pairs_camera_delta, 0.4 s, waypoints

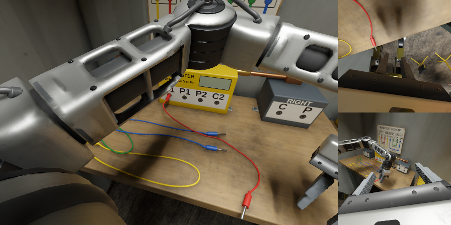R 386 94 -64, -22 -53 82, 90 -43 -4, 110. L 251 167 263, -26 85 46, 63 51 -59, 32. Base. Head 39 41. Camera 396, 0 -76 -65

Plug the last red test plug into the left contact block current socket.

R: position x=+0 y=+0 z=+0 | L: position x=+0 y=+0 z=+0 | base forward=+0 left=+0 turn_left=+11.4 | head pan=-0.1 tilt=+0.0
